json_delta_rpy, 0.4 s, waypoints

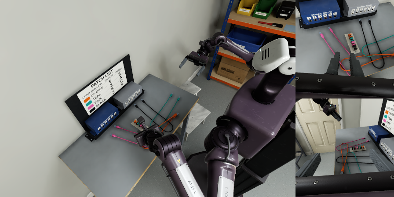R 454 -107 297, -8 96 -28, 100 8 1, 110. L 382 358 236, 68 -19 -71, -24 -97 2, 22. Base. Camera 42 587 965, 50 -41 -76, -69 -72 -6

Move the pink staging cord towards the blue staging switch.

{"right": {"position": {"x": -0.2, "y": 0.4, "z": 0.2}, "rotation": {"roll": 0.0, "pitch": -0.1, "yaw": 0.0}}, "left": {"position": {"x": 54.8, "y": -31.8, "z": -83.8}, "rotation": {"roll": 2.1, "pitch": 3.2, "yaw": 23.8}}}
